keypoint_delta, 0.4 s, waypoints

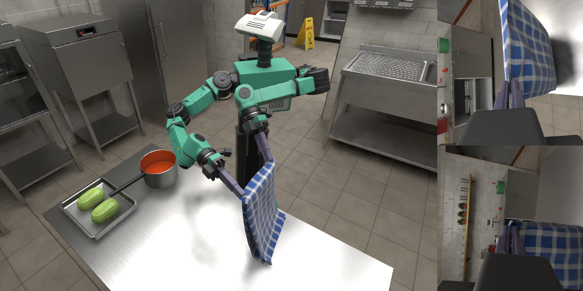R 40 549 480, 61 21 -76, -18 98 12, 2. L 141 540 624, 30 65 -70, -59 70 40, 3. Camera 831, -3 61 79, 100 4 0

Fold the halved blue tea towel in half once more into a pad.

R500500500499505501501496500 L501500499501498500496504504
